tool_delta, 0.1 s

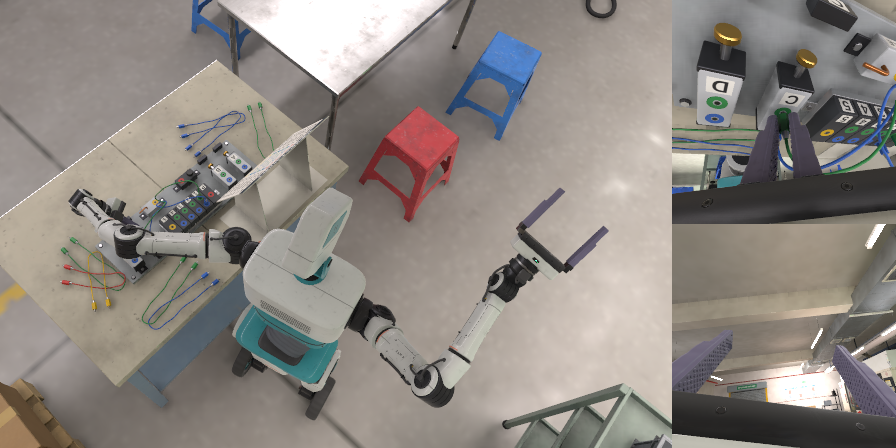R 702 1135 608, 58 -62 53, 78 24 -57, 128. L -500 1911 843, 61 79 -10, 19 -3 98, 14. Base. Camera 1995, 9 90 43, 99 -10 0

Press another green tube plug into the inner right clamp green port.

R500498500500500500500 L509500510501503501486 B500500500
